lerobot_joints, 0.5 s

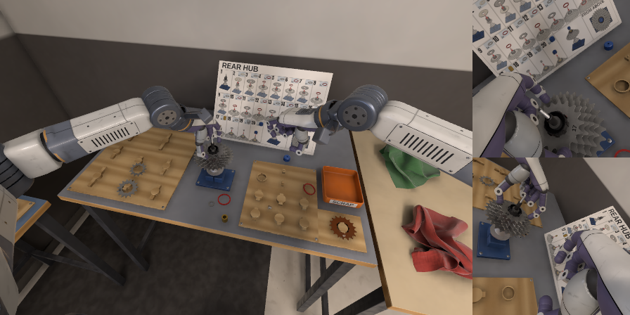R joints 81 35 -81 96 83 -46 1, 590 -2 198, 11 18 -98, 48 85 21, 30, tips 16 16 107, 16 78 108, 6 43 74, -10 40 66, -22 39 60. L joints 67 55 -69 104 65 -58 40, 590 200 140, -6 -21 -98, -98 22 1, 45, tips 16 -7 120, 15 -89 120, 6 -45 63, -10 -42 56, -22 -42 51. Torso joints 708. Base. Head 13 45. Camera 129 18 596, 68 16 -71, 23 -97 0
{"right_j1.pos": 81.1, "right_j2.pos": 34.6, "right_j3.pos": -80.6, "right_j4.pos": 96.1, "right_j5.pos": 82.7, "right_j6.pos": -45.9, "right_j7.pos": 0.5, "right_grip.pos": 31, "right_thumb_x.pos": 15.9, "right_thumb_y.pos": 15.8, "right_thumb_z.pos": 107.1, "right_index_x.pos": 16.1, "right_index_y.pos": 78.0, "right_index_z.pos": 108.0, "right_middle_x.pos": 6.2, "right_middle_y.pos": 43.1, "right_middle_z.pos": 73.7, "right_ring_x.pos": -9.8, "right_ring_y.pos": 40.5, "right_ring_z.pos": 66.2, "right_little_x.pos": -21.5, "right_little_y.pos": 39.3, "right_little_z.pos": 59.5, "left_j1.pos": 66.8, "left_j2.pos": 55.1, "left_j3.pos": -69.0, "left_j4.pos": 103.9, "left_j5.pos": 65.3, "left_j6.pos": -58.3, "left_j7.pos": 40.4, "left_grip.pos": 47, "left_thumb_x.pos": 15.5, "left_thumb_y.pos": -6.7, "left_thumb_z.pos": 119.9, "left_index_x.pos": 15.0, "left_index_y.pos": -88.5, "left_index_z.pos": 120.5, "left_middle_x.pos": 6.4, "left_middle_y.pos": -44.5, "left_middle_z.pos": 62.7, "left_ring_x.pos": -10.4, "left_ring_y.pos": -42.2, "left_ring_z.pos": 56.2, "left_little_x.pos": -22.0, "left_little_y.pos": -41.8, "left_little_z.pos": 51.4, "t1.pos": 708.3, "forward.pos": 0.0, "left.pos": 0.0, "turn_left.pos": 0.0, "pan.pos": 13.1, "tilt.pos": 45.4}

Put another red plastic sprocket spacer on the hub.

{"right_j1.pos": 81.1, "right_j2.pos": 34.6, "right_j3.pos": -80.6, "right_j4.pos": 96.2, "right_j5.pos": 82.6, "right_j6.pos": -45.9, "right_j7.pos": 0.5, "right_grip.pos": 31, "right_thumb_x.pos": 16.0, "right_thumb_y.pos": 15.7, "right_thumb_z.pos": 107.1, "right_index_x.pos": 16.1, "right_index_y.pos": 78.1, "right_index_z.pos": 108.0, "right_middle_x.pos": 6.2, "right_middle_y.pos": 43.7, "right_middle_z.pos": 72.9, "right_ring_x.pos": -9.9, "right_ring_y.pos": 40.5, "right_ring_z.pos": 66.3, "right_little_x.pos": -21.0, "right_little_y.pos": 39.4, "right_little_z.pos": 59.0, "left_j1.pos": 68.8, "left_j2.pos": 55.4, "left_j3.pos": -67.8, "left_j4.pos": 105.0, "left_j5.pos": 66.7, "left_j6.pos": -60.9, "left_j7.pos": 40.6, "left_grip.pos": 28, "left_thumb_x.pos": 15.7, "left_thumb_y.pos": -19.9, "left_thumb_z.pos": 114.7, "left_index_x.pos": 15.2, "left_index_y.pos": -76.9, "left_index_z.pos": 119.8, "left_middle_x.pos": 6.4, "left_middle_y.pos": -43.9, "left_middle_z.pos": 73.3, "left_ring_x.pos": -10.3, "left_ring_y.pos": -40.5, "left_ring_z.pos": 65.8, "left_little_x.pos": -21.2, "left_little_y.pos": -38.9, "left_little_z.pos": 59.5, "t1.pos": 708.4, "forward.pos": 0.0, "left.pos": -0.1, "turn_left.pos": 0.0, "pan.pos": 13.1, "tilt.pos": 45.4}
